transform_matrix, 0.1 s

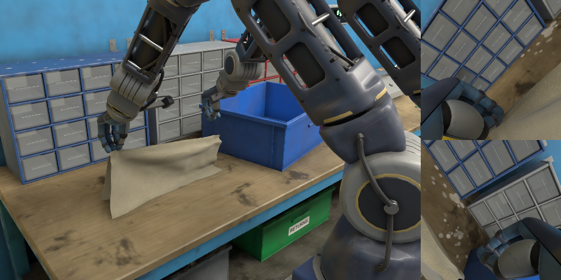R 783 -63 1054, 14 -15 -98, 99 -2 15, 0, tips 13 43 100, 18 44 104, 4 45 104, -10 43 103. L 766 237 1055, 9 -2 -100, -99 -6 -9, 0, tips 12 -41 101, 17 -46 104, 3 -45 103, -10 -43 102. Camera 27 586 1393, 71 -60 -38, -65 -76 0
right matrix: 0.042 0.989 0.141 0.783 0.988 -0.020 -0.155 -0.063 -0.151 0.146 -0.978 1.054; gripper: 0.000; thumb: 0.013 0.043 0.100; index: 0.018 0.044 0.104; middle: 0.004 0.045 0.104; ring: -0.010 0.043 0.103
left matrix: 0.058 -0.994 0.090 0.766 -0.998 -0.061 -0.022 0.237 0.027 -0.089 -0.996 1.055; gripper: 0.000; thumb: 0.012 -0.041 0.101; index: 0.017 -0.046 0.104; middle: 0.003 -0.045 0.103; ring: -0.010 -0.043 0.102

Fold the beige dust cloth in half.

right matrix: 0.053 0.986 0.158 0.784 0.985 -0.026 -0.173 -0.065 -0.167 0.165 -0.972 1.092; thumb: 0.015 0.051 0.097; index: 0.017 0.036 0.101; middle: 0.004 0.041 0.103; ring: -0.010 0.042 0.103
left matrix: 0.058 -0.993 0.101 0.767 -0.998 -0.060 -0.022 0.234 0.028 -0.100 -0.995 1.093; thumb: 0.014 -0.049 0.097; index: 0.017 -0.038 0.101; middle: 0.003 -0.043 0.102
